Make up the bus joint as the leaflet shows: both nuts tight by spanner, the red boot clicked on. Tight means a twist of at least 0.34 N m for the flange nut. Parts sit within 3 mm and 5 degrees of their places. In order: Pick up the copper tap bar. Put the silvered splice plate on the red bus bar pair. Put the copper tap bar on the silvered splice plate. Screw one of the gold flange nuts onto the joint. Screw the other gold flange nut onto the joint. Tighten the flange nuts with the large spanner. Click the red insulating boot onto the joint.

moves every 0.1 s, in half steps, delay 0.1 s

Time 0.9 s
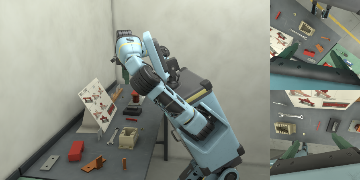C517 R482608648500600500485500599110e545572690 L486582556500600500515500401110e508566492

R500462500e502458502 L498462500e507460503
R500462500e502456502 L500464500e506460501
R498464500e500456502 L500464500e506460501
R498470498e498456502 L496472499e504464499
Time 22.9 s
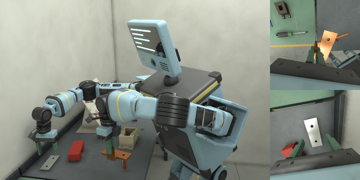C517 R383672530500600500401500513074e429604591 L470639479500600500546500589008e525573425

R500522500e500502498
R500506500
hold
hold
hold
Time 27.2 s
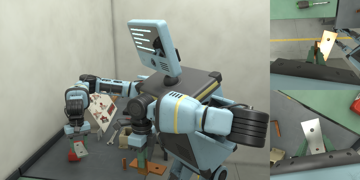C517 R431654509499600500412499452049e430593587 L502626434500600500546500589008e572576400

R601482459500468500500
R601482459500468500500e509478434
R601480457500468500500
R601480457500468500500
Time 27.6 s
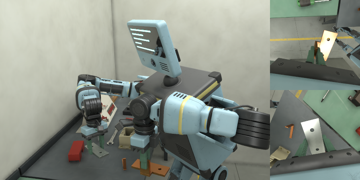C517 R453651500500600500426500433049e431590574 L504625432500600500546500589008e574577399

R599482459500468500500
R593482462500470500500
R584484465500472500500e526486429
R565486474500478500500e523484448
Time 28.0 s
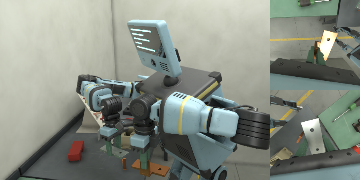C517 R474648491499600500444500417049e435587558 L504625432500600500546500589008e574577399

R544490481500486498500e515490467
R521492491500494498500
R506496499500498500500
hold
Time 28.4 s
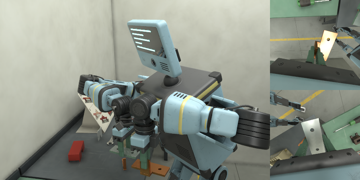C517 R484646487500600500454500411049e439585549 L504625432500600500546500589008e574577399

hold
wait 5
B499499499
B498496496
B496493491
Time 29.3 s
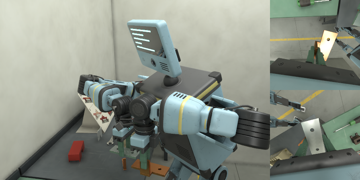C517 R484646487500600500454500411049e439585550 L504625432500600500546500589008e574577399

B494489486
B492484481
B490480477
B487477473
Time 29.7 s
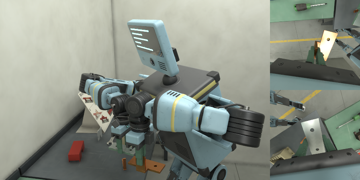C517 R482646495500600500451500413049e439585559 L499626439500600500550500587008e568577404

B485475469
R502496502 B484472465
B483469462
B482467460
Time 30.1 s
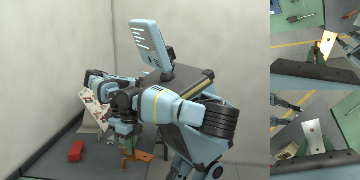C517 R478646514500600500443500418049e441585582 L490625457500600500557500582008e555577416

B480465457
B479464455
B478463454
B478462454
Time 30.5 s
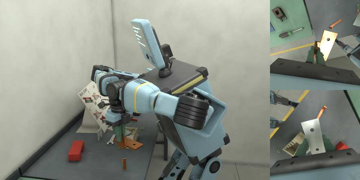C517 R475646542500600500433500426049e447585614 L480625484500600500567500574008e539577434

L502496502 B478462453
B478462453
B479463454
B479464456
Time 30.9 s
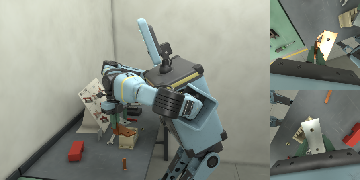C517 R476646572500600500423500436049e458585647 L473625514500600500577500564008e525577456

B480465457
B481467459
B482469461
B484471465
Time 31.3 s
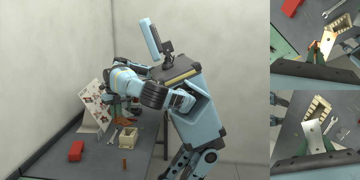C517 R481646600500600500416500446049e473585676 L470625543500600500585500553008e514577479

B486474468
B487477472
B489480476
B491484481
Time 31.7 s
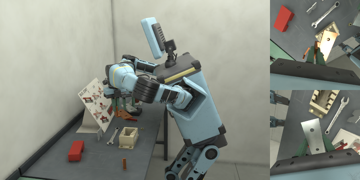C517 R486646620500600500411500455049e486585697 L471625565500600500589500545008e508577496

B493488485
B496491489
hold
B500498498
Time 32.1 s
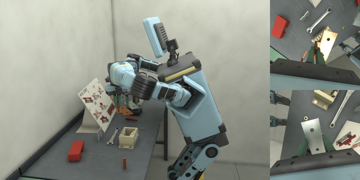C517 R490646630500600500409500459049e494585707 L472625575500600500591500540008e506577505

B500497496
B501493492
B503489488
B504485484
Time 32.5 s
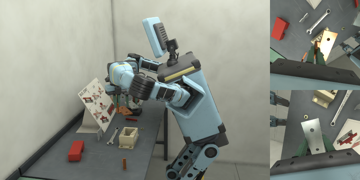C517 R490646632500600500408500460049e495585710 L471626577500600500592500539008e504577508

B505481480
B505478476
B506475473
B506473470
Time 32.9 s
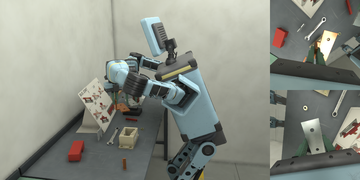C517 R490646645500600500406500466049e499585722 L467626592500600500594500534008e497577520

B507470467
B508467464
B508465462
B508464460
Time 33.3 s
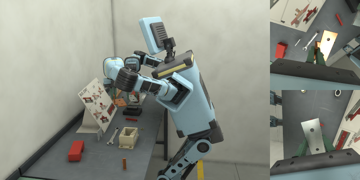C517 R491646667500600500403500475049e507585742 L463625615500600500597500525008e485577541

B508462459
B509461458
B509461457
B509461456
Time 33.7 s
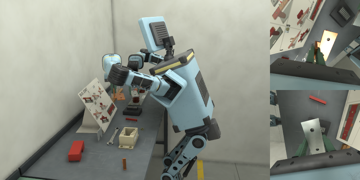C517 R495646694500600500401500487049e521585767 L462625646500600500599500513008e475577570

B509461456
B509461457
B509461458
B508463460
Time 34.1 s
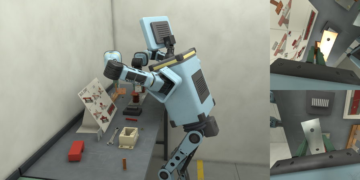C517 R503646721500600500400500500049e538585790 L464625679500600500600500500008e467577601

B508464461
B508466463
B507469465
B507472468
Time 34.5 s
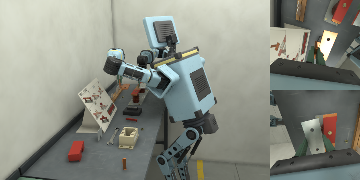C517 R514646745500600500401500512049e556585810 L470625708500600500599500488008e463577630

B506474471
B506477475
B505480478
B504483482
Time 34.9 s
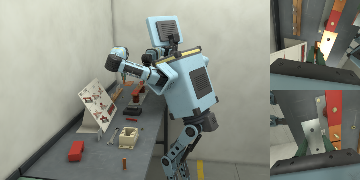C517 R523646762500600500402500521049e571585822 L476625728500600500598500479008e463577652

B503487486
B502491490
B502495494
hold
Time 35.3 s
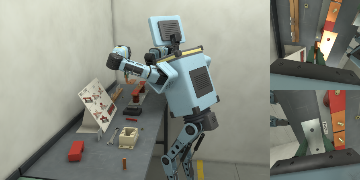C517 R529646771500600500403500525049e580585828 L480625739500600500597500475008e464577663

hold
hold
hold
hold
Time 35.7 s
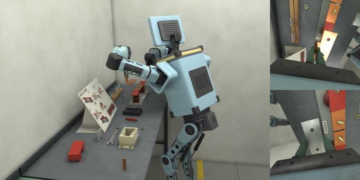C517 R529646771500600500403500525049e580585829 L480625740500600500597500474008e463577664

hold
hold
hold
R491496491500498500500 L484496484
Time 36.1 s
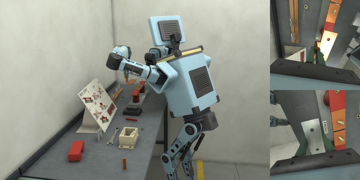C517 R529646771500600500403500525049e580585829 L480625740500600500597500474008e463577664

R480496485500496500500 L465496467
R477496483500494500500 L451496453
R482496486 L448496449500498498500
L458496460
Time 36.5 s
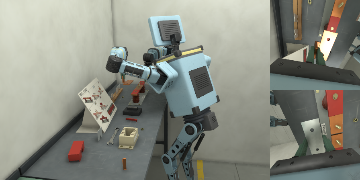C517 R525646768500600500402500522049e577585827 L472625732500600500597500474008e463580657

R500498498 L472496474
L488494488500500500500
hold
hold
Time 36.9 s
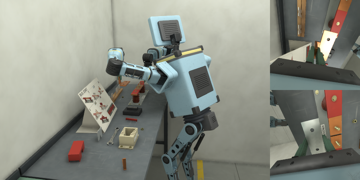C517 R525646768500600500402500522049e576585826 L467625728500600500597500475008e464584651

L502496500
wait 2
R483496511
R465498521
R452502529
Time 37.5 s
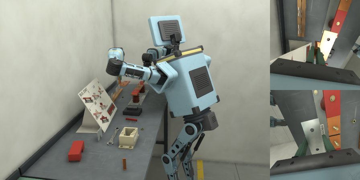C517 R522646769500600500402500522049e575586826 L467625727500600500597500475008e464584651

R448502530
R448500532e489506492
R450500530e486504488
R453500527e486506488
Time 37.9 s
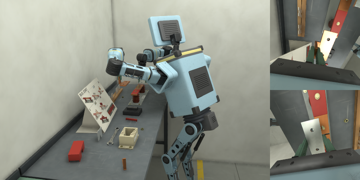C517 R511648776500600500402500522049e572588824 L467625728500600500597500475008e464584651

R463502522e486504488
R478508513 Le502496498
R491508505
R498504500
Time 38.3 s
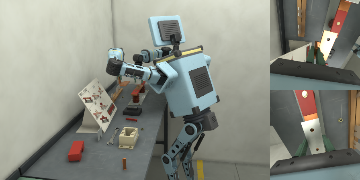C517 R504649780500600500402500522049e570590822 L467625728500600500597500475008e464583651

hold
hold
hold
R502498500
R502502502
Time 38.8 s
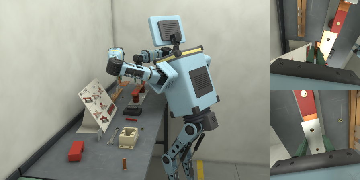C517 R504650780500600500402500522049e569590822 L467625728500600500597500475008e464583651

R502506502
R502506500
R500506500
R500508500
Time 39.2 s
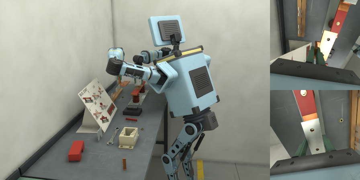C517 R504652780500600500402500522049e569591822 L467625728500600500597500475008e464583651

R500508500
R502506500
R502506500
R502506500
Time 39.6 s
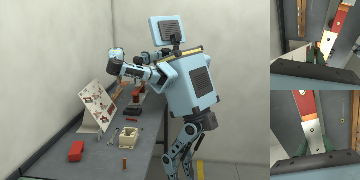C517 R504654780500600500402500522049e569593822 L467625728500600500597500475008e464583651

R500508500
R500508500
R502506500
R502504500
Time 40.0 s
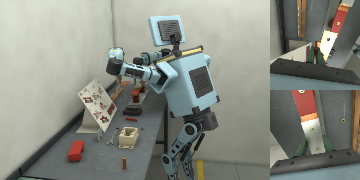C517 R504657780500600500402500522049e569594822 L467625728500600500597500475008e464583651

R502504500
R502506500
R502504500
hold
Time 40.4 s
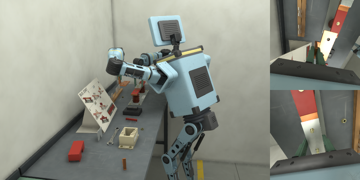C517 R505658780500600500402500522049e569595822 L467625728500600500597500475008e464583651

R502498500
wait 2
R502502500500498500518
hold
R502500500502500500500
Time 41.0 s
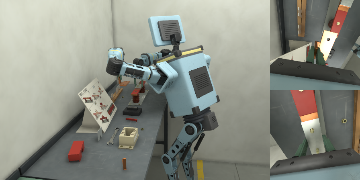C517 R505659780500600499402500522050e569596823 L467625728500600500597500475008e464583651

hold
hold
hold
R502476500 L519502519
